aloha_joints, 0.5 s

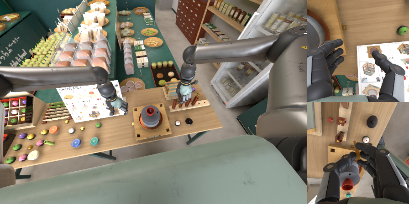R joints 102 45 -119 105 -74 7 -52, 479 -280 232, -11 -5 -99, -93 -34 12, 5, tips 0 -12 144, 23 4 145, 0 11 147, -23 3 145. L joints 95 30 -116 102 -66 -1 61, 499 150 188, -1 0 -100, 18 98 0, 67, tips 0 43 145, 23 -41 146, 0 -42 147, -23 -41 146. Torso joints 930. Base. Camera 126 -15 804, 54 -11 -84, -19 -98 0
[1.651, 0.517, -2.032, 1.777, -1.145, -0.012, 1.059, 0.53, 0.000, 0.043, 0.145, 0.023, -0.041, 0.146, 0.000, -0.042, 0.147, -0.023, -0.041, 0.146, 1.784, 0.780, -2.082, 1.830, -1.289, 0.122, -0.908, 0.04, 0.000, -0.012, 0.144, 0.023, 0.004, 0.145, 0.000, 0.011, 0.147, -0.023, 0.003, 0.145, 0.930, 0.000, 0.000, 0.000]

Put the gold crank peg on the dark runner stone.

[1.650, 0.518, -2.032, 1.777, -1.144, -0.013, 1.059, 0.53, 0.000, 0.043, 0.145, 0.023, -0.041, 0.147, 0.000, -0.042, 0.147, -0.023, -0.041, 0.147, 1.829, 0.517, -2.071, 1.871, -1.233, 0.203, -0.615, 0.00, 0.000, -0.008, 0.143, 0.023, 0.004, 0.146, 0.000, 0.004, 0.144, -0.023, 0.004, 0.146, 0.931, 0.000, 0.000, 0.000]
